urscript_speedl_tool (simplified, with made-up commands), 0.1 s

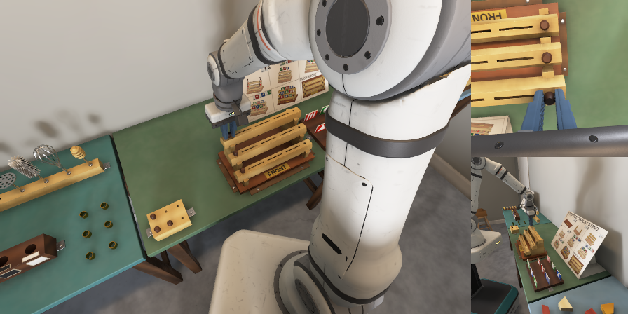R -20 522 428, 0 100 0, -89 0 -47, 14. Camera 673, 0 83 55, 100 0 0

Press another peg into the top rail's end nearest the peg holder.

speedl(in_tool([0.000, 0.000, 0.000, 0.00, 0.00, 0.00]), a=5)
rq_move(255)
